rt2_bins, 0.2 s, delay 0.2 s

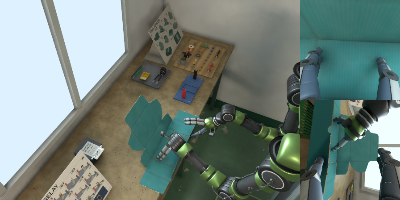R 507 -74 938, 82 47 -32, 28 16 95, 126, tips 0 -76 145, 12 75 147, -12 74 147. L 602 36 818, 38 3 -92, 1 -100 -3, 126, tips 0 76 145, 12 -74 147, -12 -76 146. Base. Camera 249 864 2243, 32 -58 -75, -88 -48 0

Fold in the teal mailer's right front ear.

0 116 119 123 128 130 155 0 128 129 128 128 128 128 128 128 128 128 128 128 128 128 128 14 128 127 128 128 128 128 128 129 128 128 128 128
